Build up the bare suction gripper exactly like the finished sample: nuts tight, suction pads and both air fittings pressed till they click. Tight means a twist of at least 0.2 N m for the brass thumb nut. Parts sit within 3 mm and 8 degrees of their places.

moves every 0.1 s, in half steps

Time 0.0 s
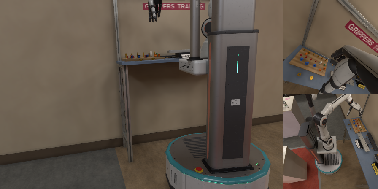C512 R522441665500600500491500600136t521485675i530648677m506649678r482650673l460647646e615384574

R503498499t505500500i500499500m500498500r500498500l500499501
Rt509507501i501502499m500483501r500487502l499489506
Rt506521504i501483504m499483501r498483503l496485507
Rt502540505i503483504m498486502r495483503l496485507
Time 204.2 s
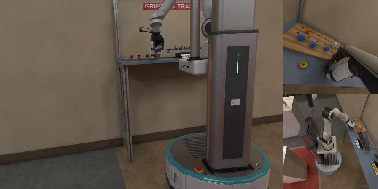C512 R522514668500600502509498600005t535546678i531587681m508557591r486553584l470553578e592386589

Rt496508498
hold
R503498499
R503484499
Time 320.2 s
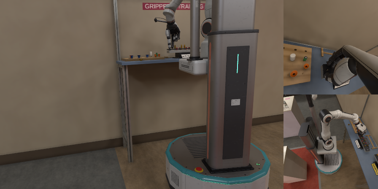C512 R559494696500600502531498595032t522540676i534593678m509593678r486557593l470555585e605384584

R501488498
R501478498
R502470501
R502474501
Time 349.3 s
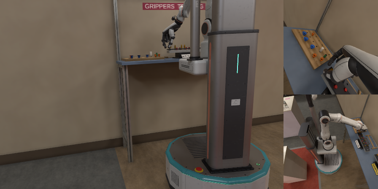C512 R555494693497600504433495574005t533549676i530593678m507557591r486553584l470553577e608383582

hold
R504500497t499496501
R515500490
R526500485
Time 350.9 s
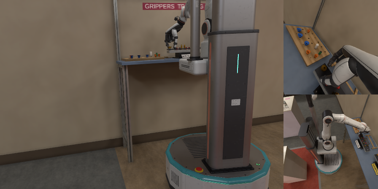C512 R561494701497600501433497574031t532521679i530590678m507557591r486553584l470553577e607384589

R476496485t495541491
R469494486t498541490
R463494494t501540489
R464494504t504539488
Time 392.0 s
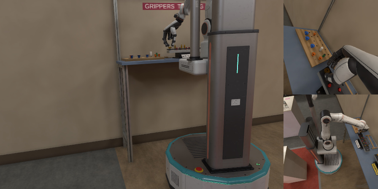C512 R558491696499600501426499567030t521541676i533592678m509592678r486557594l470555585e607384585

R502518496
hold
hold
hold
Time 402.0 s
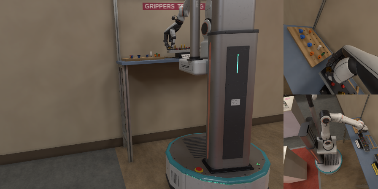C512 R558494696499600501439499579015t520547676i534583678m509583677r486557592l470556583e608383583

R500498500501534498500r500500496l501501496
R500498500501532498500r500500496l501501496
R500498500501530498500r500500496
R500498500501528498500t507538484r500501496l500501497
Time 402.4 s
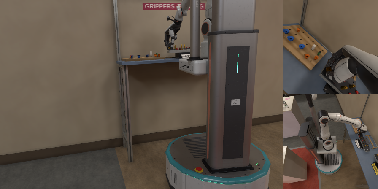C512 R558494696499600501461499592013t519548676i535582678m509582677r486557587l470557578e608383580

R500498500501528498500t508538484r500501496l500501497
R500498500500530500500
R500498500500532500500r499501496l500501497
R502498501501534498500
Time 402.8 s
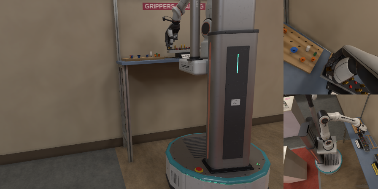C512 R558494695499600501482499598013t520548676i535583678m509582677r486558582l470558575e608383579

R502498501501536498500
R501498503501538498500i495479492r500502499l500501498
R501498503499538497500
R501498503499538497500
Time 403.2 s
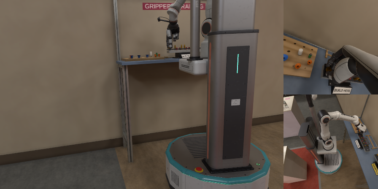C512 R558494695500600502510498599013t520548676i535583678m509582677r486559580l469559572e607383581

R501498503501538498500m499486493r499502499
R501498503501530498500
hold
hold
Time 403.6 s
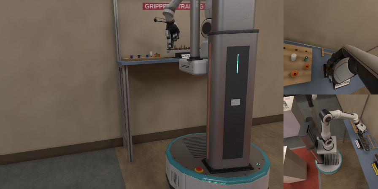C512 R558494695501600502530498595013t520548676i535582678m508582677r485561579l469560572e605384584

R504498502498500499500t509538484
hold
hold
R502498501500500500500
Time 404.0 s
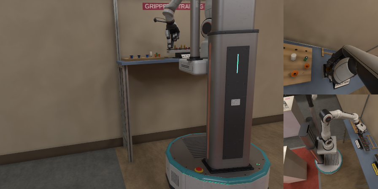C512 R558494695501600502530498595013t521548676i535583678m508581677r485561579l469560572e604384585

hold
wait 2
Rt505524492i496487495m500492496
Rt501504499i499498499m500498499
Rt500499500i500501500m500501500
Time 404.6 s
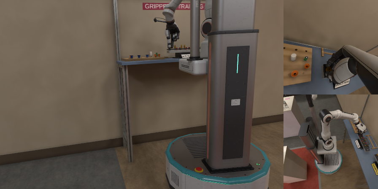C512 R558494695501600502531498595014t521547676i534584678m508582677r485561579l469560572e605384585

Rt500499500i501501500m500501500
R501500498t500499500i500502500m500502500
Rt500499500i500502500m500503500r501500500l499500500
Rt501494499i500509499m500508500r501498503l500498503
Rt501492499i499509499m501511500r501499505l500498505
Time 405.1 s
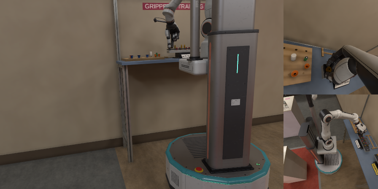C512 R558494695501600502531498595022t520544676i535587678m508586677r486560580l468559572e604384585

Rt501495500i499506500m501508501r501496507l501497508
Rt500499501m501503501r499498509l501499505
R503496499r499500506l501500504
R504488502m500499500r499500506l501500502
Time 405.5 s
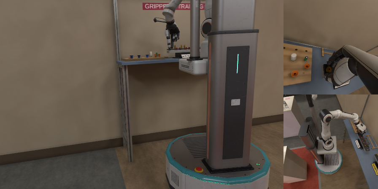C512 R558494695501600502530498595034t521539677i534594678m509594678r486557590l469557580e604384585

R504478502r500500503l501500502
R502470501l500500502
R501472498r500500501l500500502
R501484498r500500501
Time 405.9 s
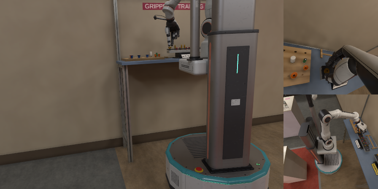C512 R558488696501600502530498595033t521539677i534593678m509594678r486557593l469557582e606384583

Rl501499501
Rl501499501
Rl501499501
R503500499500498500500t500501500i500499500m500499500
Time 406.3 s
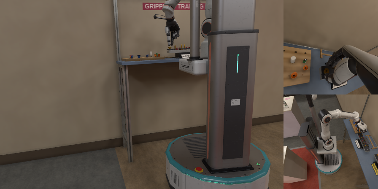C512 R558488696501600502530498595033t521539677i534593678m509594678r486557594l470555584e606384583

R503500499500490500500
R503500499500482500500m500499500
R501498498500472500500t500501500
R501498498500468500500
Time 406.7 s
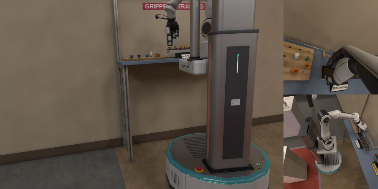C512 R558488696501600501514499599031t521541677i534593678m509593678r486557594l470555584e607383581

R503498499501472503500
R503500499501478503500
R503500499502480501500
R503498499502480501500
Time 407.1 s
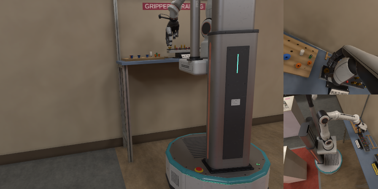C512 R558489696501600502497498600030t521541677i534593678m509593678r486557594l470555584e609383578

R503498499499480502500
R501498498499480502500
R502498501502480501500
R503500499502480501500
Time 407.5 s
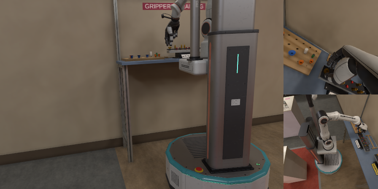C512 R558488696500600502481498598030t521541677i534592678m509593678r486557594l470555584e609383577

R503500499499480502500
R501500498499480502500
R500498500500478500500
R503500499500478500500
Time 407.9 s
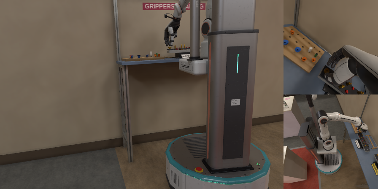C512 R558489696500600501465499594030t521541677i534592678m509593678r486557594l470555584e609383577

R503500499501480503500
R503500499501480503500
R501500498500480500500
R501500498500478500500
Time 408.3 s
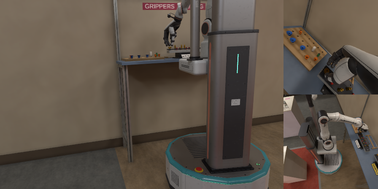C512 R558489696500600502451498587030t521541677i534592678m509593678r486557594l470555584e609383578

R503500499499478502500
R502498501499480502500
R502498501500480500500
R503500499500478500500
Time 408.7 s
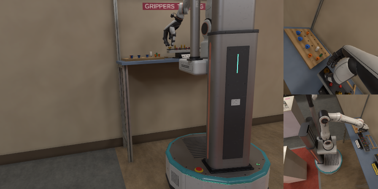C512 R558489696500600502438499578030t521541677i534592678m509593678r486557594l470555584e608383581

R504502497499470502500
R501508498499470502500
R500520500500482500500
R503526499
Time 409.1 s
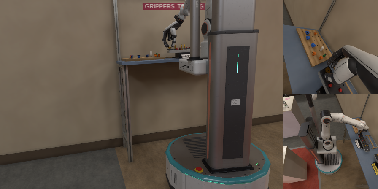C512 R558492696499600501425499566030t521541677i534592678m509593678r486557594l470555584e607384585

R503514499
hold
hold
R502500496500498500500t500502500i500497500m500498500
R502502496t500505500i500494500m500495500
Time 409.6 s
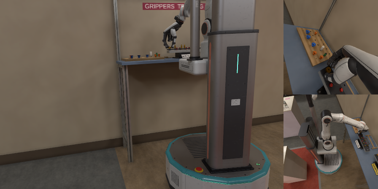C512 R558493696499600501425499566030t521541677i534592678m509592678r486557594l470555584e607384586

Rt500505500i500494500
R501500498501500503500t500505500i500494500m500495500
Rt500502500i500494500m500495500
R501498498500502500500t500500499i500494500m500495500
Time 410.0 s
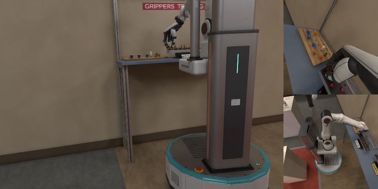C512 R558494696498600501425498566019t521545677i534585679m509586678r486557594l470555584e607384586

R500500500500516500500i499499500m500495500
R500500500500530500500t501510497i498495498m500497498r500500499
R504500497500538500500t503526493i497489496m499492496r500500496l500501497
R502500496500538500500t504539486i497482493m499486492l501500496
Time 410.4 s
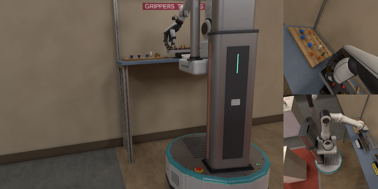C512 R558494696498600501439498579016t521546676i534583679m509584678r486557593l470556584e608383583

R501498498501534498500t505540484i496480492m499483492r500500496l501501496
R500500500501530498500i496479491m499482491r500500496l501501496
R499500502501530498500r500500496
R502498501501530498500i496479492r500501496l500501497
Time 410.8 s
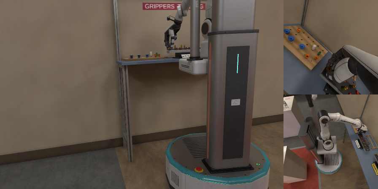C512 R558494695499600501460499592013t519548676i534582678m508583677r486557587l470557578e608383580

R502498501500530500500t508538484m500484492r500501496l500501497
R500498500500530500500
R500498500501532498500t509538484r500501496l500501497
R500500500501534498500
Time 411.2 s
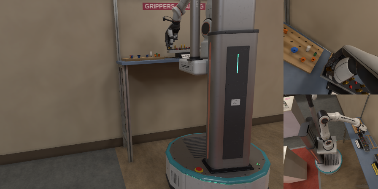C512 R558494695499600501482498598013t519549676i535583678m509583677r486558583l470558575e608383579

R502500501501536498500
R501498503499538497500r499502498l500501498
R501498503499540497500
R501498503501538498500
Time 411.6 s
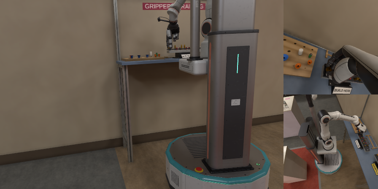C512 R558494695500600502510498599013t520548676i535583678m509583677r486560580l469559572e607383581

R501498503500538500500
R501498503498528499500
R501498503499512497500
Rt509539484i495479491r500501499
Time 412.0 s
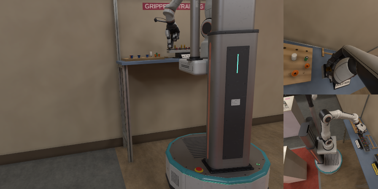C512 R558494695500600502530498596013t519548676i535582678m509583677r486560580l469560572e605384584

hold
R503500499500500500500
hold
R502498501
Rt510538484
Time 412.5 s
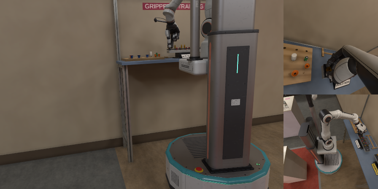C512 R558494695500600502530498596013t519548676i535582678m509583677r486561579l469560572e605384584

hold
hold
hold
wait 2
Rt507526491i496486495m499490496
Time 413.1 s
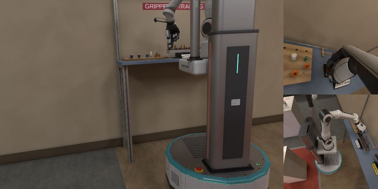C512 R558494695500600502530498596013t520548676i535583678m509583677r486561579l469560572e605384584

Rt502506498i499497499m500497499
Rt500499500i500501500m500501500
Rt500499500i500501500m500501500
R501500498t500499500i500502500m500502500r501500500l499500500
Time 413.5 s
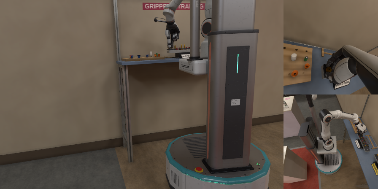C512 R558494696500600502530498595018t519545677i535585679m509584677r486561579l469560572e605384584

Rt500499500i500502500m500503500
Rt501494500i500508500m500508500r500499502l500499502
Rt502492500i499510499m500510500r500495505l502496504
Rt502495500i499507499r499497509l501498505
Rt501499500i499502500m500502501r499499505l501498508
